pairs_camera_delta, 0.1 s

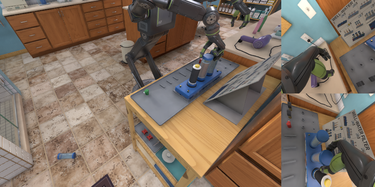R 387 -208 750, -16 71 68, 99 12 11, 63, tips 17 6 125, 23 85 126, 6 84 125, -10 43 57, -22 41 51. L 677 -477 922, 6 73 68, -61 -51 60, 41, tips 15 -19 124, 23 -74 126, 6 -75 126, -10 -40 66, -22 -39 60. Base. Camera 1379, -3 -71 -70

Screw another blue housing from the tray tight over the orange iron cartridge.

R: position x=+0 y=-6 z=-6 rotation rx=+0.0 ry=-0.4 rz=-0.3 grip=+10 thumb thumb_x=-2 thumb_y=-4 thumb_z=+0 index index_x=+0 index_y=+6 index_z=-1 middle middle_x=+0 middle_y=+7 middle_z=+0 ring ring_x=+0 ring_y=-1 ring_z=+4 little little_x=+0 little_y=-2 little_z=+5 | L: position x=+0 y=+0 z=+0 grip=-1 thumb thumb_x=+0 thumb_y=+1 thumb_z=+0 index index_x=+0 index_y=-1 index_z=+0 middle middle_x=+0 middle_y=+0 middle_z=+0 ring ring_x=+0 ring_y=+0 ring_z=+0 little little_x=+0 little_y=+0 little_z=-1 | base forward=+0 left=+0 turn_left=+0.0
